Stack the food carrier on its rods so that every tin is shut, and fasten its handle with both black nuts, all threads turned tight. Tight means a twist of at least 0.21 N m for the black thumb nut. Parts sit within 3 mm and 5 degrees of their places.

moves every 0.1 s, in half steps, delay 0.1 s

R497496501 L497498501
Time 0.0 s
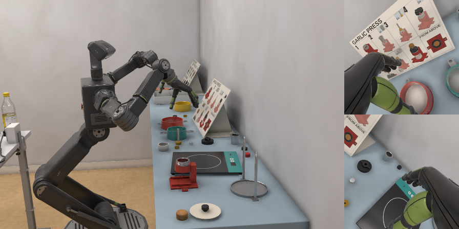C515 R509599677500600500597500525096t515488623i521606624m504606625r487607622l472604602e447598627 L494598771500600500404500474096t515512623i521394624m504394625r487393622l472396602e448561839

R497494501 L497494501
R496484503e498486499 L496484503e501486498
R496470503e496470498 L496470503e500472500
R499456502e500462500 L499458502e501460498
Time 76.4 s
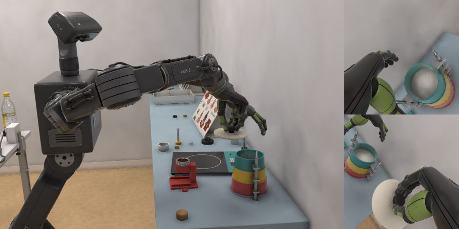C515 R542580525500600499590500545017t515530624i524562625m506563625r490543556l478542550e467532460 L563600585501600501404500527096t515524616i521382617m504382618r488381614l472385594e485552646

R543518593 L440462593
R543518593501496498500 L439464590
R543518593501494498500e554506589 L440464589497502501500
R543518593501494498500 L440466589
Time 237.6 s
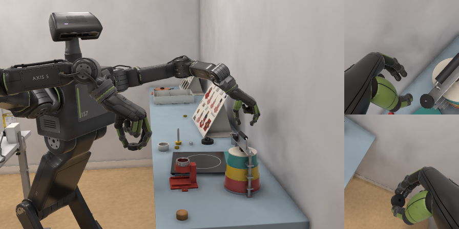C515 R472576480500600500600500492021t515528624i524563626m506564626r489543556l478542551e373535481 L569597606500600500402500519034t515478625i524429625m506429625r490459566l479461559e509553680

R591524505501468498500t502524492i498486495m500489496e600504505 L453454505499534502500e481486533
R592524503500468500500 L448462505499538502500
R590524503498468499500t503525491m500489495 L448462505500538500500
R589526502499468497500 L448462505500536500500
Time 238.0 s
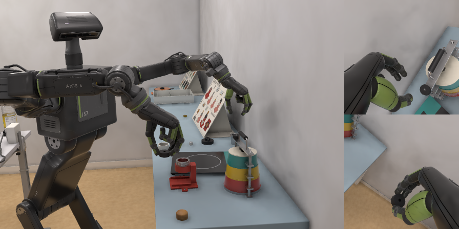C515 R493582480499600500599501515021t515528624i524563626m506564626r489543556l478542551e394536482 L560587607500600500409500542034t515478625i524429625m506429625r490459566l479461559e505550687

R584524502499470497500 L449460504500536500500
R571520502498476499500i497486495 L451462505501536503500
R553516502498480499500 L451464505501536503500
R526508502 L458468504500530500500
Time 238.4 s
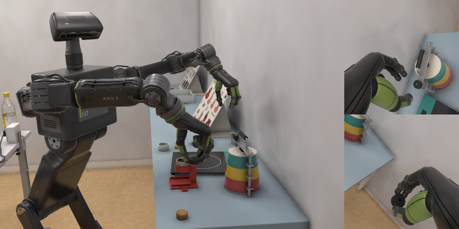C515 R511587481500600500593500537021t515528624i524563626m506564626r489543556l478542551e418544489 L549579608501600500425500566034t515478625i524429625m506429625r490459566l479461559e502550693

R504500502501498498500 L465474503500522500500
Rt503524492m500489496 L478484500499512502500
hold
L498498499
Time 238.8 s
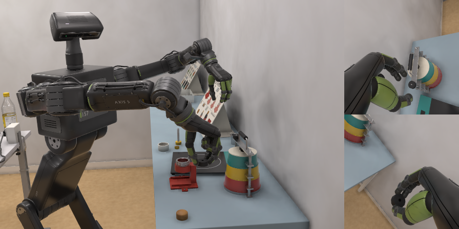C515 R515588481500600500591500542021t515528624i524563626m506564626r489543556l478542551e423546492 L542574609501600500437501578034t515478625i524429625m506429625r490459566l479461559e500550695

hold
Rt502523493
hold
R495496497t502522493i498487496m500490496
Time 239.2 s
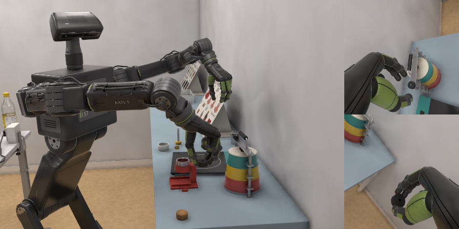C515 R515589481500600500591500541021t515528624i524563626m506564626r489543556l478542551e423546492 L543574609500600500437500578034t515478625i524429625m506429625r490459566l479461559e500550695

R491496496
hold
hold
hold
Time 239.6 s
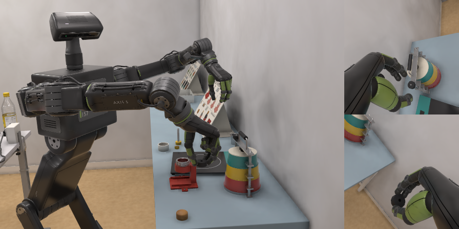C515 R515588480500600500591499541021t515527624i524563626m506564626r489543556l478542551e423546492 L542574609500600500437500578034t515478625i524429625m506429625r490459566l479461559e500550695

B500500502
B500499511
B501498524
B502498538
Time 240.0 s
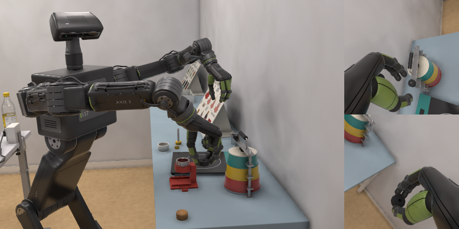C515 R519588484501600500590499544021t515527624i524563626m506564626r489543556l478542551e427546492 L542574614500600500435500576034t515478625i524429625m506429625r490459566l479461559e497550698

B502497549
B502496558
R497498501 B502496567
B502496572
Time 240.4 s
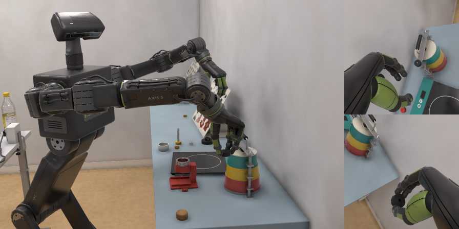C515 R536589501500600500582499557021t515527624i524563626m506564626r489543556l478542551e441546495 L540574633500600500424500565034t515478625i524429625m506429625r490459566l479461559e485550708

B503495573
B503495574
B503496573
B502496567
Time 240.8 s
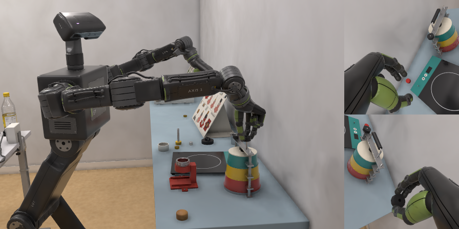C515 R556588532500600500567500574021t515527624i524563626m506564626r489543556l478542551e465546505 L531574661500600500412500547034t515478625i524429625m506429625r490459566l479461559e461550722

B502496558
B502497549
B501498538
B500498524
